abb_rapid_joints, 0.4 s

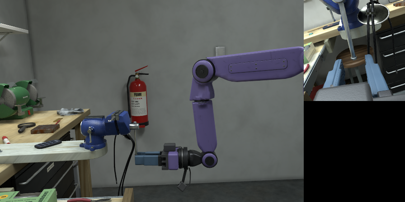R joints 46 -58 88 98 -27 -96 3, 545 99 833, 78 62 0, 62 -78 -11, 36. Camera -80 634 1135, 71 -69 -14, -70 -72 -5
MoveAbsJ [46.1,-58.2,88.4,97.6,-26.8,-95.6,3.4], vmax, fine, tool0;
g_MoveTo 36.5;

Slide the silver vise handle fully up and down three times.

MoveAbsJ [53.5,-59.8,89.3,107.0,-33.5,-104.0,-2.8], vmax, fine, tool0;
